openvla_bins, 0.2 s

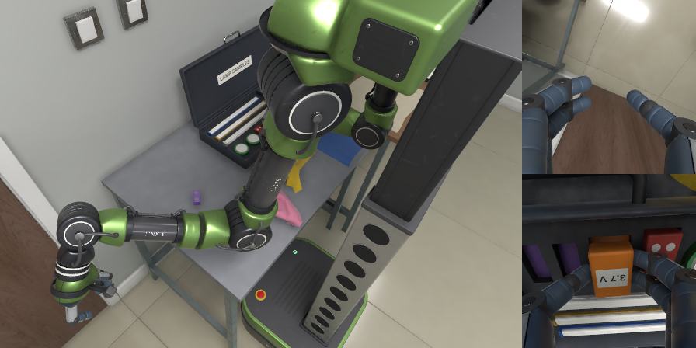R 44 -207 1357, -19 56 80, -58 59 -55, 34, tips 0 -23 144, 12 28 147, -12 28 147. L -375 290 774, -5 63 77, -32 72 -61, 37, tips 0 28 146, 12 -26 147, -12 -26 147. Base. Camera 1761, 5 -63 -77

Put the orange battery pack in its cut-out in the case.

129 130 129 128 128 128 39 128 128 128 128 128 128 128 128 128 128 128 128 128 128 128 75 128 128 128 128 128 128 128 128 128 128 128 128
